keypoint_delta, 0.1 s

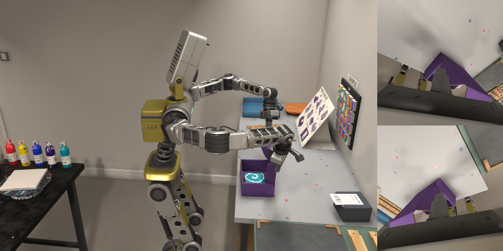R 359 764 1265, 3 94 34, -53 30 -79, 0. L 398 765 1629, -5 94 -33, 35 -29 -89, 0. Base. Camera 961, -1 40 92, 100 3 0

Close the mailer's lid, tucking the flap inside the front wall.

R514498515528487528477509479 L511498484518487467482507521 B500500500
